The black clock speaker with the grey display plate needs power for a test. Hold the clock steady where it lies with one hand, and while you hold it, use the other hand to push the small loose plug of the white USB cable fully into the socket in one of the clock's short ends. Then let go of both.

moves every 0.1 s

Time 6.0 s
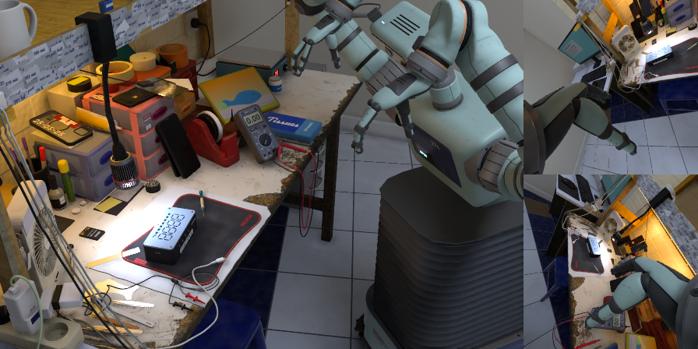C533 R529616535500600500407500464081t513490603i518589604m503590605e532597612 L547609442500600500593500536081t513510603i518411604m503410605e611613412

R501499501 L501498501
R500502500e502501501 L500502500
R499509500500500499500e505504503 L498510500500500499500e503505500
R499513500e498514500 L498514500e504508501
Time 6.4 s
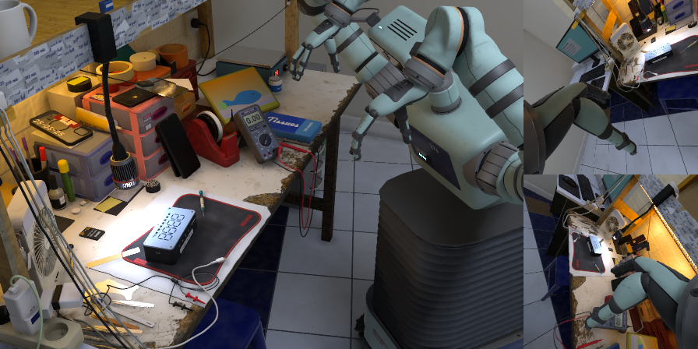C533 R528619535501600500407501464081t513490603i518589604m503590605e533598613 L547613442501600500593499536081t513510603i518411604m503410605e612613412

R501509501e493517496 L502508501e502510500
R503500502500500501500e495509496 L504499502500500501500e502504501
hold
hold
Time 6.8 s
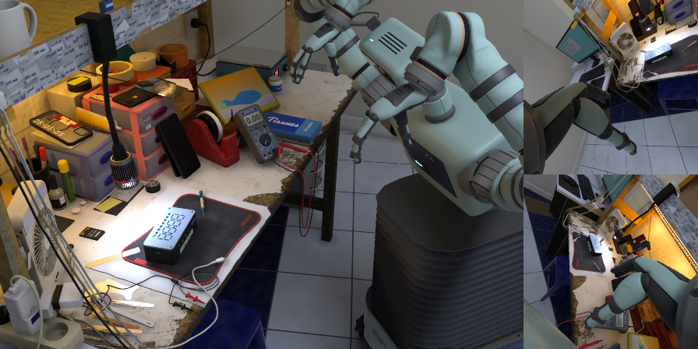C533 R529620535500600500407500464081t513490603i518589604m503590605e532602612 L547614442500600500593500536081t513510603i518411604m503410605e614615413

hold
hold
hold
Li499500500m500506500
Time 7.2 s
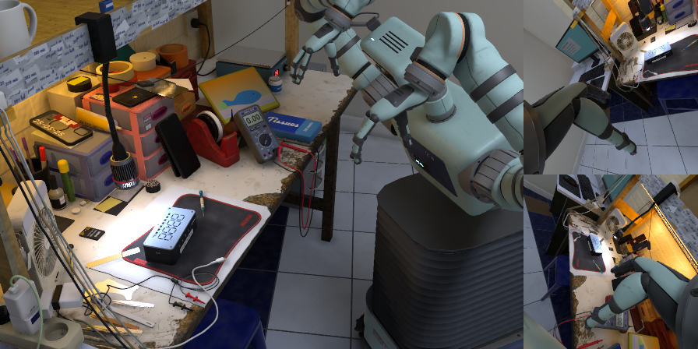C533 R528621535501600500407501464081t513490603i518589604m503590605e532602612 L547614442500600500593500537081t513510603i518411604m503411605e614615412

Li498500500m500528495
Li496500500m501547477
Li496500500m502543464
Lm503524467
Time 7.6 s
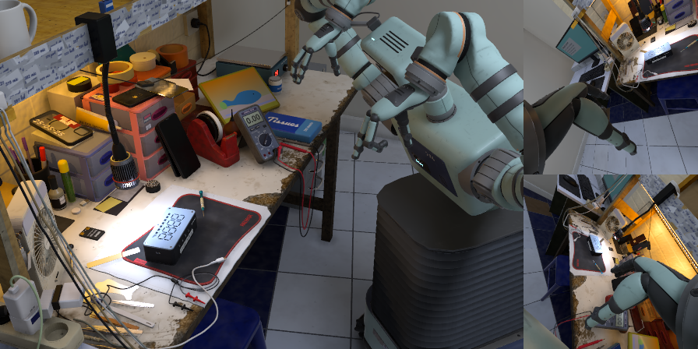C533 R529620535500600500407500464081t513490603i518589604m503590605e532602612 L547614442500600500593500536062t513510603i514411604m505460578e614615413

Lm502508481
hold
Lm500501495
Lm500500496
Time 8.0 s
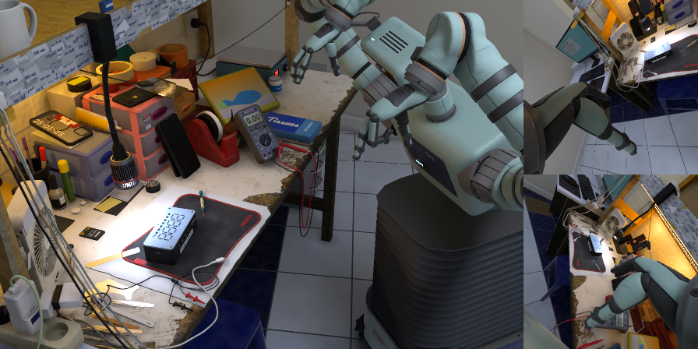C533 R529620535500600500407500464081t513490603i518589604m503590605e532602612 L547614442500600500593500536060t513511603i513412604m505464564e614615412

Ri499500500m500494500
Ri497500500m500472495
Ri496500500m501453477
Ri496500500m502457463
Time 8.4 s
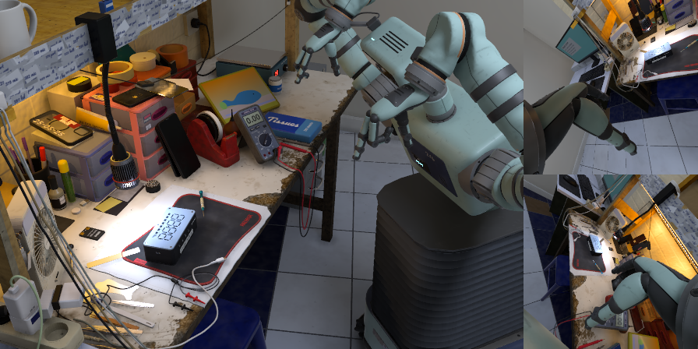C533 R529620535500600500407500464068t513490603i515589604m502551592e532602612 L547614442500600500593500536060t513511603i513412604m505463563e614615412

Rm503476467
Rm501492481
Rm500498493
Rm500499495
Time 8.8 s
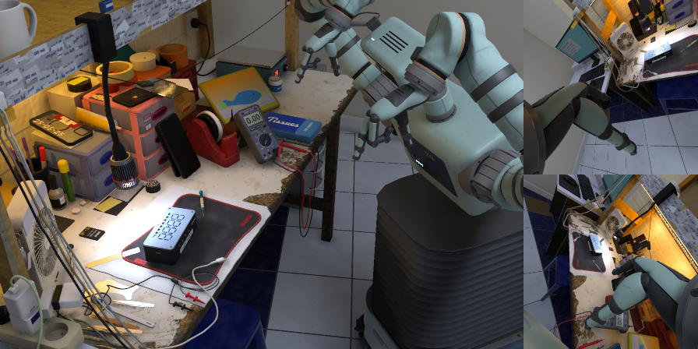C533 R529620535500600500407500464060t513489603i513588604m505537566e532602612 L547614442500600500593500536060t513511603i513412604m505463563e614615412

R500499500t500502501i500497501 L500499501t500498501i500503501
R497501497498501500500t500508501i500492501 L495503503500503500500t500492501i500508499
R493503494496502500500t500512501i500488501e488509496 L488509505499507501500t500490498i500512493
R487506490494503499500t500512501i500490500e482514493 L479517506499512501500t500488494i500512489
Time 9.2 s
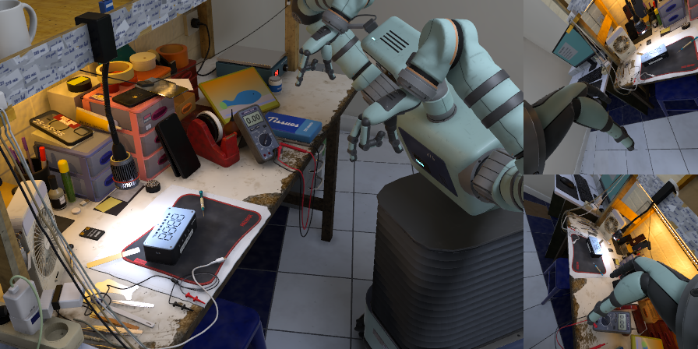C533 R526622533501600496406499466047t513497604i513577607m505536563e530603611 L543617443500600499596501529047t512504603i513424601m505463563e612617412

R482509486492503499500i500494499e479518491 L471523508500515500500i500510488
R479511482491504499500t500505499i500494499e478521490 L467526509500517500500i500510492
R476513481489505499500t500503498i500490499e479522490 L467526510499518501500t497502492i501510496
R475513480488505499500t500507499i500490500 L467527510499518501500i501509499
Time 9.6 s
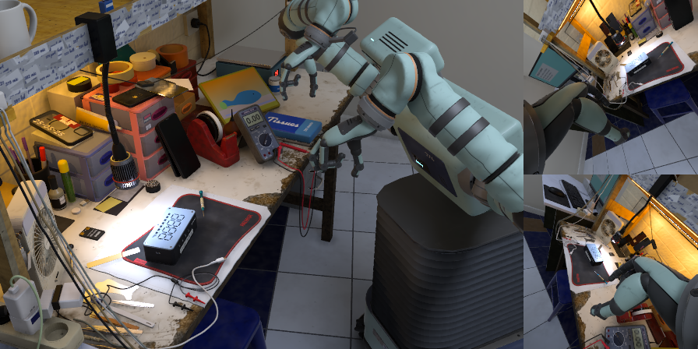C533 R516628524502598481404497473033t513506605i513567605m505536563e521611607 L528630447500600498600500503029t514492601i514437591m505463563e604623410

R476513480489505499500t500510500i500488500 L467526510500518501500t498501488i501511500
R476514479489505499500t500511500i500495500 L466527510500517501500t499494492i500505500
R475514478488505498500t500511500i500495500 L466528510499517501500t501490495i501505500
R475514479488505498500t500506500i500498500 L466528510499518501500t501490497i500503500
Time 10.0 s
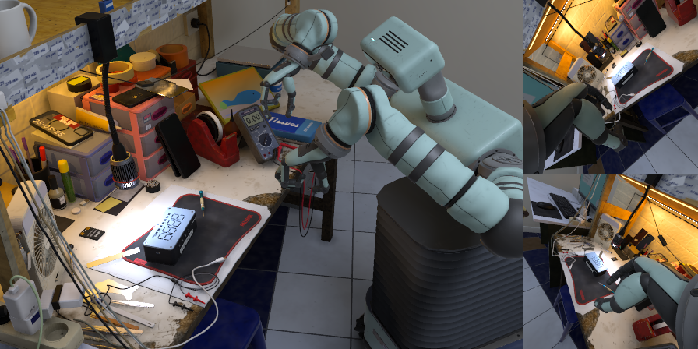C533 R504634513504593465402497481017t513518605i513559605m505536563e515619604 L512643451499600498597501476019t513486591i515445592m505463562e593630411

R475513480488505499500t500509498i501486497m500500499 L466527509499518501500t501491499
R475513479488506499500t500501500i500498500 L467526510499518501500t501490499
R476514479489506499500t500506499i500495499 L467527510500518501500t500497500i500504499
R476514479489505499500t502520494i503484494m500500498 L466527509500518501500t500493497i502511495m500500498
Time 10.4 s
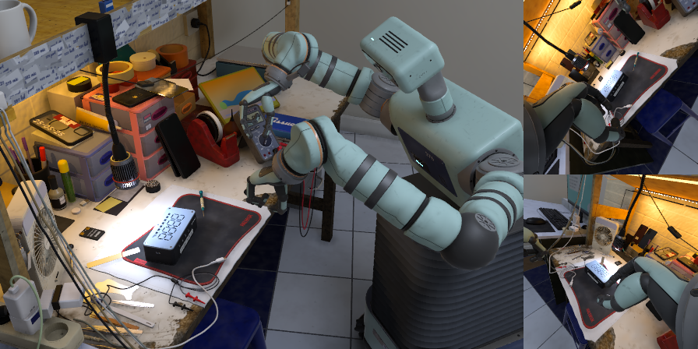C533 R493641503502586449401496490008t513524604i513552604m505536562e510627599 L496655454498600498586501450009t514477590i515448591m505463562e580640415

R475514479488505499500t500501500i499500500m500500501 L466527509499517501500t500499500i500500501m499500500
R475514479488505499500i498508502 L467528510499517501500t501497500i500497501
R476513479489505499500t499490503i498512503 L468529510499518501500i499494502m500500501
R478512481489505499500i499506501 L469531509499518501500
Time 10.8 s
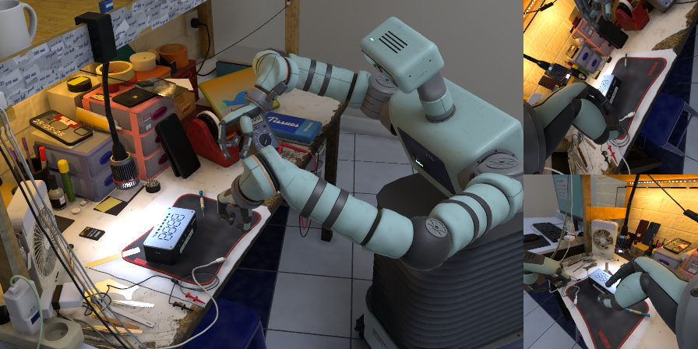C533 R481647493500576435400498498009t513524604i513555605m505536563e506636594 L481669458497600498569501428006t515474590i515448591m505464562e566649424

R480511483490505499500 L471531508499516501500
R484509485492504500500 L477528507499514501500
R488506488493503500500 L483523506499511501500
R491504491495503500500 L489515504499507501500
